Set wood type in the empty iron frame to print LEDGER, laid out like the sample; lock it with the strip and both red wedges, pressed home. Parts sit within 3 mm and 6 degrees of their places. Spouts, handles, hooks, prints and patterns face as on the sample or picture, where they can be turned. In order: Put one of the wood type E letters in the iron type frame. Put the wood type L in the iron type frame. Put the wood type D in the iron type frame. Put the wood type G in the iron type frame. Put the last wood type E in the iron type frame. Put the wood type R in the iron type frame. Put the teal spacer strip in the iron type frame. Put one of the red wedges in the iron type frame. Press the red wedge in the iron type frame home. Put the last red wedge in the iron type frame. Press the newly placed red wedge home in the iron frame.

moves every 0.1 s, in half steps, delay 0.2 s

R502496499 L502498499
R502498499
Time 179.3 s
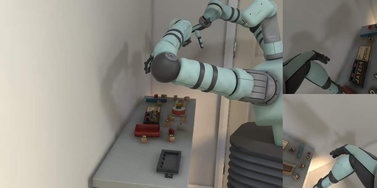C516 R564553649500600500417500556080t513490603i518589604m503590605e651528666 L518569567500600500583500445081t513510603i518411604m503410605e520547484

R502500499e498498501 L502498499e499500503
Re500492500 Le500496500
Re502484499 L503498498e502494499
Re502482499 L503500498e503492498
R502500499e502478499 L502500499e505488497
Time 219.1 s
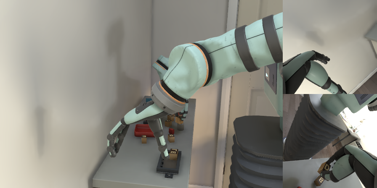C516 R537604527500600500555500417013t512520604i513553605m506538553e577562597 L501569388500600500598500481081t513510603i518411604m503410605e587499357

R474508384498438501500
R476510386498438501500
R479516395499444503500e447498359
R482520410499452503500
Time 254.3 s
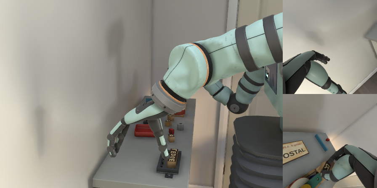C516 R540603606500600501473499596012t513521604i513554605m506537553e603605565 L501569388500600500598500481081t513510603i518411604m503410605e587499357

R483498379497472499500e498512443
R483500379498472501500e498512443
R483500379498472501500e497510446
R483500379497470499500e496506447
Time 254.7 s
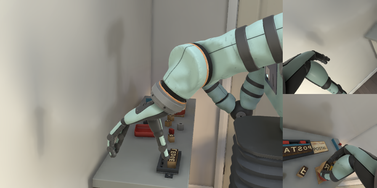C516 R537602580500600501453499588012t513521604i513554605m506537553e604608553 L501569388500600500598500481081t513510603i518411604m503410605e587499357

R483500379497470499500e495502450
R484500380497470499500e494500456
R483502379497470499500e492498460
R483502379497472499500e486496469
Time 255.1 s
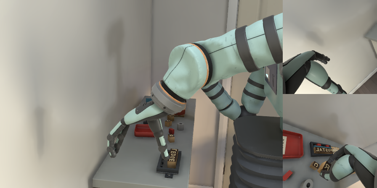C516 R534603556500600501437499578012t513521604i513554605m506537553e603609544 L501569388500600500598500481081t513510603i518411604m503410605e587499357

R484502378498472501500e479496480
R484504378498470501500e472492490
R484506378497470499500e462488497
R485508379497470499500e452482501
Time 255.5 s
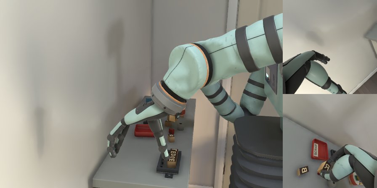C516 R531603530500600501423499563012t513521604i513554605m506537553e600608538 L501569388500600500598500481081t513510603i518411604m503410605e587499357

R485510379497470499500e444478499
R485510379497470499500e437472497
R485510379497470499500e424462499
R485512382497472499500e413450504
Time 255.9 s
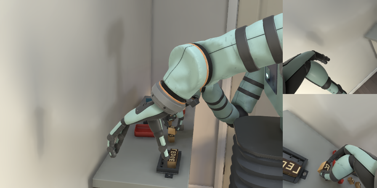C516 R527605504499600501411499545012t514521604i513554605m506537553e590605537 L501569388500600500598500481081t513510603i518411604m503410605e587499357

R487516393497474499500e413442501
R491520412497478499500e421438501
R496524445497486499500e446456503
R499522474497492499500e475478502
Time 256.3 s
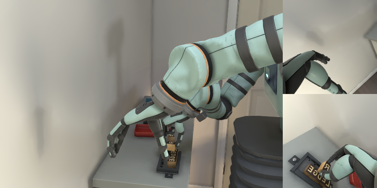C516 R524608478499600501403499526012t514521604i513554605m506537553e573595535 L501569388500600500598500481081t513510603i518411604m503410605e587499357

R502512492e491490504
hold
hold
R503498501
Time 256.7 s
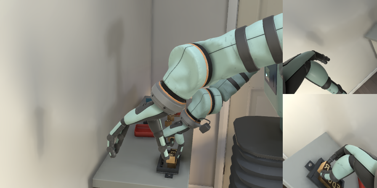C516 R523612470499600501402499519012t514521604i513554605m506537553e566589535 L501569388500600500598500481081t513510603i518411604m503410605e587499357

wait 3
R504496502
hold
R504498502
hold
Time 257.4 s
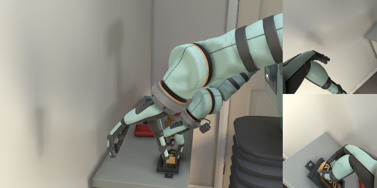C516 R524613470499600500402499519012t514521604i513554605m506537553e566589535 L501569388500600500598500481081t513510603i518411604m503410605e587499357

hold
R502502503501500497500
R502510503
R503514505501502497500
R505512507
R505510507500500500500
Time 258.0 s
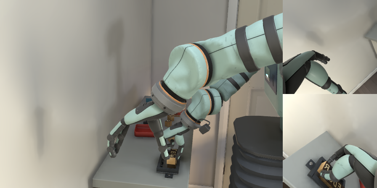C516 R524614470501600501402501519012t514521604i513554605m506537553e567589535 L501569388500600500598500481081t513510603i518411604m503410605e587499357

R503508505
R503508501
R503512501
R503512501
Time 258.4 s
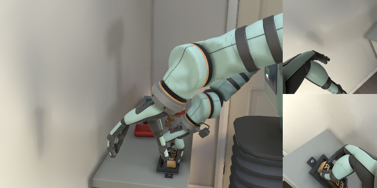C516 R524617471501600501402501519012t514521604i513554605m506537553e567590537 L501569388500600500598500481081t513510603i518411604m503410605e587499357

R504508502
R504504502
hold
hold
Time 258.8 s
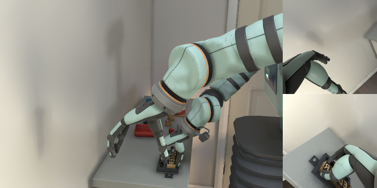C516 R524620471501600501402501519012t514521604i513554605m506537553e567590537 L501569388500600500598500481081t513510603i518411604m503410605e587499357

Rt501509498i501491498
Rt500503499i500497499
Rt500499500i500501500
Rt500498500i500501500
Rt500498500i500501500
